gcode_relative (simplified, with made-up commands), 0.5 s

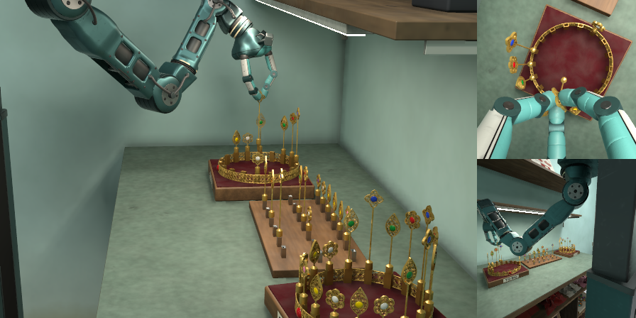R 517 232 223, 18 -22 -96, -97 9 -20, 0, tips 0 -7 151, 10 5 152, -6 3 152. Base. Camera 305 -1393 534, 10 95 -28, 100 -9 1

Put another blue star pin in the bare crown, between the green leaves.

G91 G1 X35.4 Y41.0 Z-4.3 A0.9 B0.4 C6.0 S0.0
